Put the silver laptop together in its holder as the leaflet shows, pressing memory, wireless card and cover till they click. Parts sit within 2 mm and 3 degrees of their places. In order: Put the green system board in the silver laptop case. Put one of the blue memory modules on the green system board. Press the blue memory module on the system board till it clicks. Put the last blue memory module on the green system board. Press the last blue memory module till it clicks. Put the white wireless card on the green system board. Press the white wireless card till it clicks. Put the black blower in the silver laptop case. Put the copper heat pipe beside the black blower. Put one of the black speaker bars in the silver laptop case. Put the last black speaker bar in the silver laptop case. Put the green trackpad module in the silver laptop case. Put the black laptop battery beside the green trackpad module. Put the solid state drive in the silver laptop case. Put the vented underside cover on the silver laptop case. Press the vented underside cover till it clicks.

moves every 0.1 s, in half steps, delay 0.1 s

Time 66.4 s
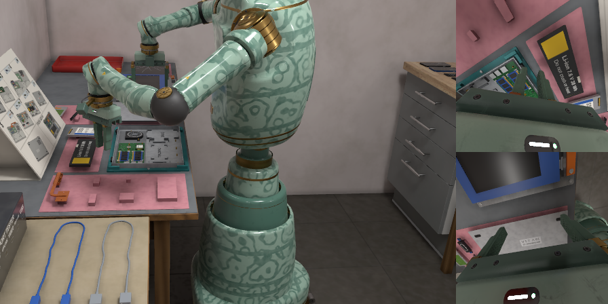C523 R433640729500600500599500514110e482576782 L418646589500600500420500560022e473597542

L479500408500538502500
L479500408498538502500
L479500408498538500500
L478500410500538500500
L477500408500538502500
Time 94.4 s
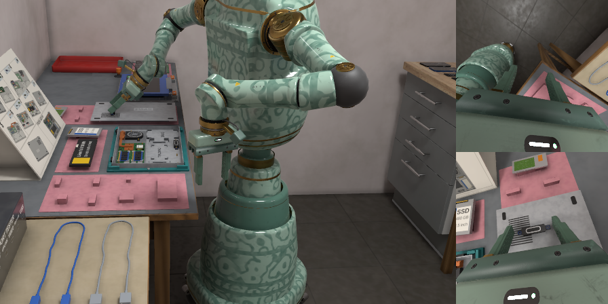C523 R403650692431572489486501599064e452580763 L499639531500600500412500453059e568571516

R502492501503500472500
R502498501503502468500
R502502501504500466500
R504502502504500466500
R504500500505500464500
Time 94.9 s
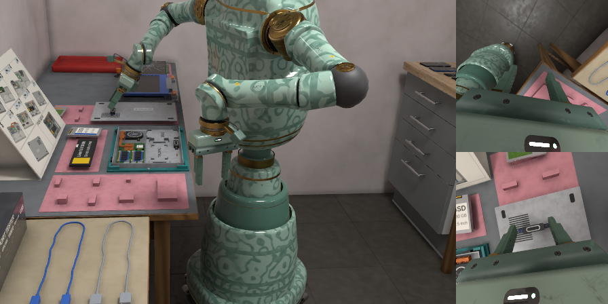C523 R403649693451587492486501599064e450577762 L499639531500600500412500453059e568571516

R504500500505500464500
R504500502505500464500
R505498503504500466500
R506498501503500468500
R504498500504500471500
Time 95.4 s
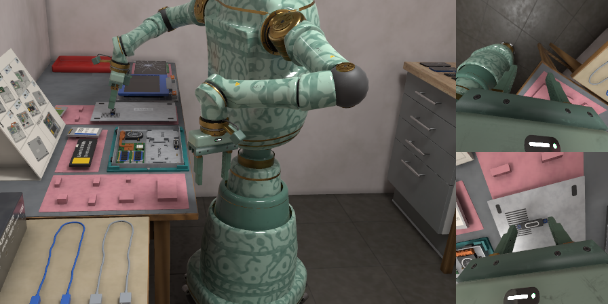C523 R404649693481598496486501599064e446582759 L499639531500600500412500453059e568571516

R504502500505500478500
R503504499503500486500
R502504501502502492500
R502504501500502496500
R502504501
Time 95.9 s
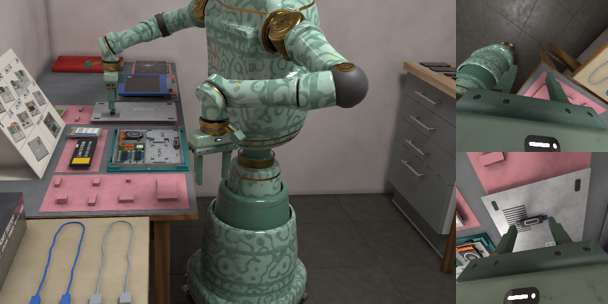C523 R404650693499600499486501599064e443586754 L499639531500600500412500453059e568571516

hold
hold
hold
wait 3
R501508498500498500494
R502516496
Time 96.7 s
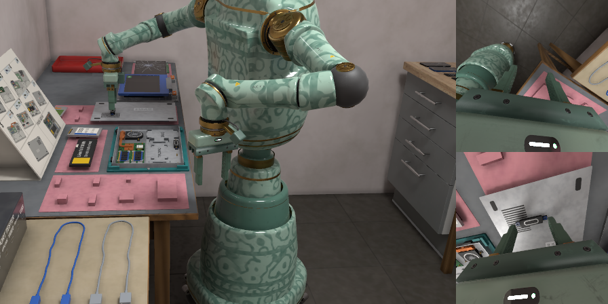C523 R404650693500600499487501599061e443586754 L499639531500600500412500453059e568571516

R501518498500498500500
R500516500
hold
hold
R500500500
